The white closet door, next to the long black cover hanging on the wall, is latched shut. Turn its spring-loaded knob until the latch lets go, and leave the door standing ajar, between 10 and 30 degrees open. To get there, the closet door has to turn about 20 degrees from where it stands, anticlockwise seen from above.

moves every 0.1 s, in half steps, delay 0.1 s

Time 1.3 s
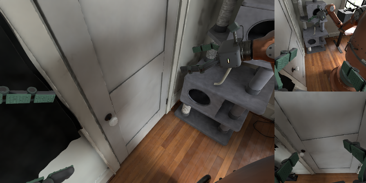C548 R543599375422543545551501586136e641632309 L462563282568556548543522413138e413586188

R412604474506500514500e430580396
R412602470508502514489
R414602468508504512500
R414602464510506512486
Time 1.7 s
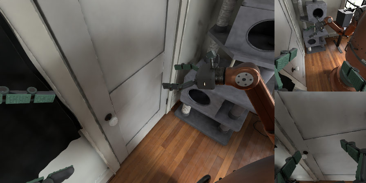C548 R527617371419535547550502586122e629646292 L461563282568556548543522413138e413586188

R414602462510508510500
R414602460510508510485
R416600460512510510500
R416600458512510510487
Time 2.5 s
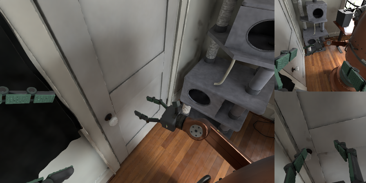C548 R496653357421516559559498580090e612655259 L461563282568556548543522413138e413586188

R414598458510510510500
R412598460508508512500
R414588464508506512500
R422580468506504512500
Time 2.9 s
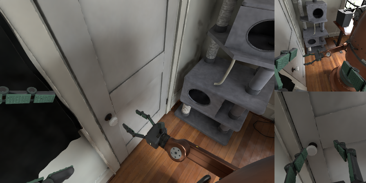C548 R480670349424507564564497576090e608656264 L461563282568556548544522413138e413586188

R434564476504502510500
R450548482502502508500
R468530490
R484514494498500502500
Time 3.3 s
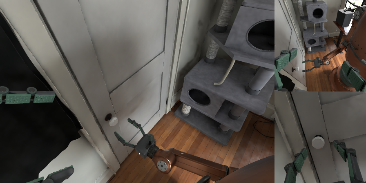C548 R469681345425500566566499575090e599657273 L461563282568556548544522413138e413586188

hold
R500500500
hold
R502500502500500500494
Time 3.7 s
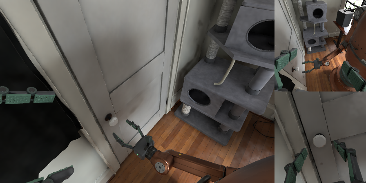C548 R468682344425500566566500575090e597658274 L461563282568556548544522413138e413587188

R490498510
R474496522500500500487e472502512
R456494538e452500524
R444494548500500500485e442500534
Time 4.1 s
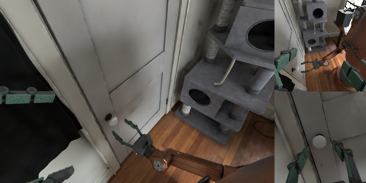C548 R465682347425500566566500575077e595658275 L462563282568556548544522413138e413587188

R446494548
R454498540
R470498526
hold
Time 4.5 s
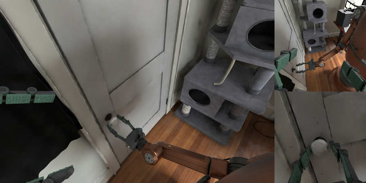C548 R456682355425499566566500575065e585657282 L461563282568556548544522413138e413587188

hold
R500500500500500500475
hold
hold
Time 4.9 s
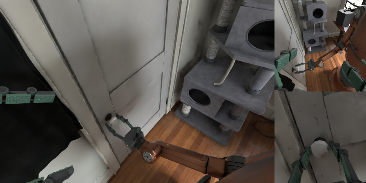C548 R455681356425500566566500575064e583657283 L461563282568556548543522413138e413587188

hold
hold
hold
hold
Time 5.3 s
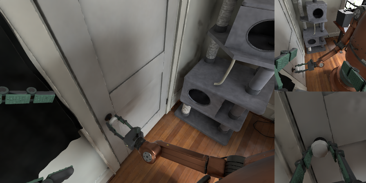C548 R455681355425500566566500575052e583657283 L461563282568556548544522413138e413587188

hold
R502500500488500510500
R500500498474500522500
R500500498458500536500
R500500500448500544500
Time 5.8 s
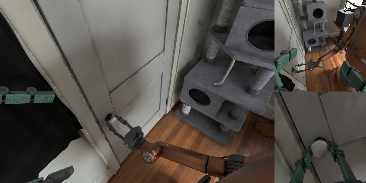C548 R455681355425500566565512575052e584657284 L461563282568556548544522413138e413587188

R500500500442500550500
R500500500442500552500
R500500500452500542500
R502500500466500530500
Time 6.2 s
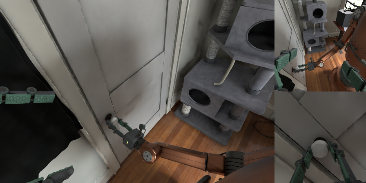C548 R454681355425500566555555563052e584657287 L461563282568556548544522413138e413587188

R510500494482498516500
R522500486492496508500e528500496
R540500472496492504500
R556500462500488500500
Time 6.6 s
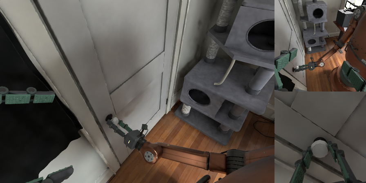C548 R456681354424500565548566557052e586656289 L461563282568556548544522413138e413587188

R570500456508486494500
R576500454516486490500
R578500454524486484500
R576500458530486482500
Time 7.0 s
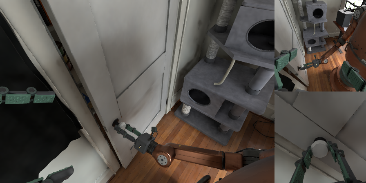C548 R468681346418500558546561565052e601655289 L461563282568556548543522413138e413587188

R576500460534486480500
R576500462534486480500
R578500464534486480500e586468512
R578500466536486480500e582464514
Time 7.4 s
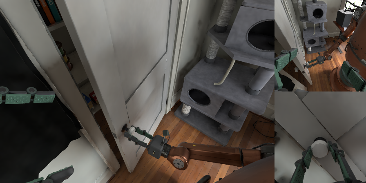C548 R482681338413500550545541579052e618651292 L461563282568556548543522413138e413587188

R578500468536486482500e580460516
R578500470536486482500
R574500474534488484500
R566500478530488486500
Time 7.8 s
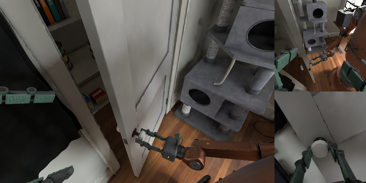C548 R496682332409500541541519589052e632644295 L461563282568556548543522413138e413587188

R550500484524492490500
R536500490518494492500
R520500496512498496500
hold
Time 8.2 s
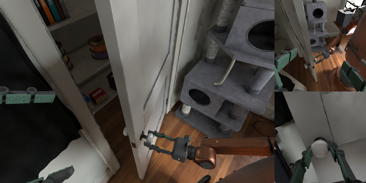C548 R504682329407500536536504593052e641638298 L462563282568556548543522413138e413587188

hold
hold
R500500502502500500511
hold
hold
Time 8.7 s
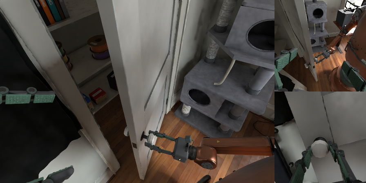C548 R505682329407500536536502593053e642637299 L461563282568556548544522413138e413587188

hold
R502498498500500500523
R514498494
R528500488500500500533
